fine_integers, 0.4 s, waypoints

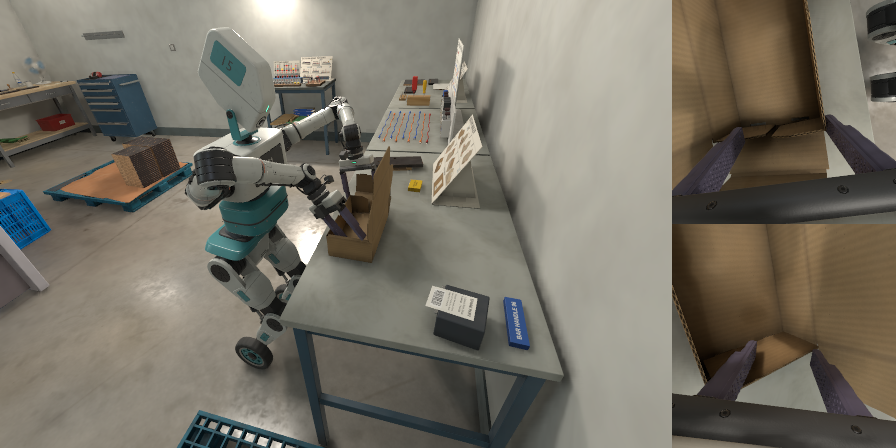R 508 -127 86, 61 -1 -79, 76 -26 59, 75. L 455 149 79, 20 -14 -97, -98 -2 -20, 111. Base. Camera 783 -888 699, -33 76 -57, 93 36 -6
50818,-12690,8582,21041,16040,7036,7485,45469,14927,7866,-21768,21684,-3762,11145,0,0,0

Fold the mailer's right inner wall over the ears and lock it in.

51283,-13534,6971,20817,16141,6702,7431,44729,15465,5354,-22475,22072,-2425,11024,0,-1,-1
